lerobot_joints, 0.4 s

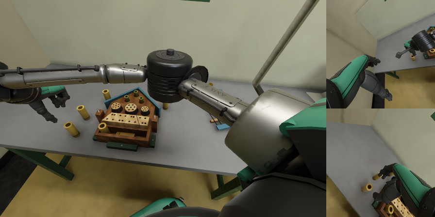R joints 89 -4 -85 74 45 -93 90, 530 132 156, 0 0 -100, 97 -24 -1, 52, tips 15 13 124, 24 80 125, 6 80 125, -10 40 66, -22 39 59. L joints 107 85 -62 117 94 -91 24, 409 331 396, 0 0 -100, -99 16 0, 96, tips 15 12 123, 21 -106 124, 4 -106 125, -13 -107 122, -28 -104 102. Torso joints 272. Base. Head -28 43. Camera 114 -39 505, 58 -34 -74, -46 -88 4
{"right_j1.pos": 88.5, "right_j2.pos": -4.0, "right_j3.pos": -85.5, "right_j4.pos": 73.7, "right_j5.pos": 45.2, "right_j6.pos": -93.0, "right_j7.pos": 89.5, "right_grip.pos": 54, "right_thumb_x.pos": 14.6, "right_thumb_y.pos": 13.3, "right_thumb_z.pos": 124.3, "right_index_x.pos": 23.7, "right_index_y.pos": 80.0, "right_index_z.pos": 125.2, "right_middle_x.pos": 6.0, "right_middle_y.pos": 79.8, "right_middle_z.pos": 125.3, "right_ring_x.pos": -9.7, "right_ring_y.pos": 40.3, "right_ring_z.pos": 66.0, "right_little_x.pos": -21.6, "right_little_y.pos": 39.4, "right_little_z.pos": 59.5, "left_j1.pos": 107.2, "left_j2.pos": 84.6, "left_j3.pos": -61.6, "left_j4.pos": 116.9, "left_j5.pos": 94.4, "left_j6.pos": -91.1, "left_j7.pos": 24.5, "left_grip.pos": 100, "left_thumb_x.pos": 15.1, "left_thumb_y.pos": 12.0, "left_thumb_z.pos": 123.1, "left_index_x.pos": 21.1, "left_index_y.pos": -105.7, "left_index_z.pos": 124.2, "left_middle_x.pos": 4.0, "left_middle_y.pos": -106.2, "left_middle_z.pos": 125.3, "left_ring_x.pos": -12.5, "left_ring_y.pos": -106.9, "left_ring_z.pos": 121.5, "left_little_x.pos": -28.1, "left_little_y.pos": -104.4, "left_little_z.pos": 102.2, "t1.pos": 272.2, "forward.pos": 0.0, "left.pos": 0.0, "turn_left.pos": 0.0, "pan.pos": -27.8, "tilt.pos": 43.0}

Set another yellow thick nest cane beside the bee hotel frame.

{"right_j1.pos": 84.9, "right_j2.pos": -4.4, "right_j3.pos": -87.9, "right_j4.pos": 72.2, "right_j5.pos": 42.2, "right_j6.pos": -90.0, "right_j7.pos": 90.9, "right_grip.pos": 44, "right_thumb_x.pos": 15.1, "right_thumb_y.pos": 22.1, "right_thumb_z.pos": 123.3, "right_index_x.pos": 23.7, "right_index_y.pos": 75.7, "right_index_z.pos": 125.2, "right_middle_x.pos": 6.0, "right_middle_y.pos": 75.5, "right_middle_z.pos": 124.3, "right_ring_x.pos": -9.9, "right_ring_y.pos": 40.3, "right_ring_z.pos": 64.6, "right_little_x.pos": -20.6, "right_little_y.pos": 39.4, "right_little_z.pos": 58.5, "left_j1.pos": 107.3, "left_j2.pos": 84.6, "left_j3.pos": -61.6, "left_j4.pos": 116.9, "left_j5.pos": 94.4, "left_j6.pos": -91.1, "left_j7.pos": 24.5, "left_grip.pos": 100, "left_thumb_x.pos": 15.1, "left_thumb_y.pos": 12.0, "left_thumb_z.pos": 123.1, "left_index_x.pos": 21.1, "left_index_y.pos": -105.7, "left_index_z.pos": 124.2, "left_middle_x.pos": 4.0, "left_middle_y.pos": -106.2, "left_middle_z.pos": 125.3, "left_ring_x.pos": -12.5, "left_ring_y.pos": -106.9, "left_ring_z.pos": 121.5, "left_little_x.pos": -28.1, "left_little_y.pos": -104.4, "left_little_z.pos": 102.2, "t1.pos": 272.1, "forward.pos": 0.0, "left.pos": -0.1, "turn_left.pos": 0.0, "pan.pos": -27.8, "tilt.pos": 42.9}
